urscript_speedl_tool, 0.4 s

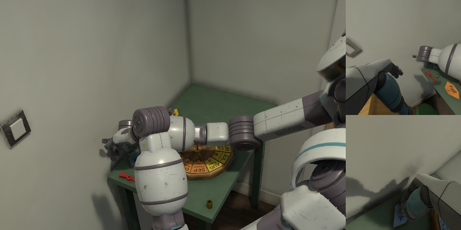R -270 1175 1235, 0 100 -1, -3 1 100, 0, tips 21 43 153, 24 73 155, 9 55 92. L -202 891 905, 0 100 0, 87 0 -50, 119, tips 21 14 152, 30 -130 154, 6 -130 154. Base. Camera 1205, -5 62 79, 100 8 0

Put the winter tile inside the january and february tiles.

speedl(in_tool([-0.010, 0.000, -0.053, 0.00, -0.01, -0.16]), a=5) # right
rq_move(255) # right
set_thumb([0.001, 0.015, -0.005]) # right
set_index([0.001, -0.016, -0.006]) # right
set_middle([0.000, 0.000, -0.013]) # right
speedl(in_tool([0.000, 0.000, 0.000, 0.00, 0.00, 0.00]), a=5) # left
rq_move(0) # left
set_thumb([0.000, 0.000, 0.000]) # left
set_index([0.000, 0.000, 0.000]) # left
set_middle([0.000, 0.000, 0.000]) # left
set_base([0.000, 0.000, 0.000])
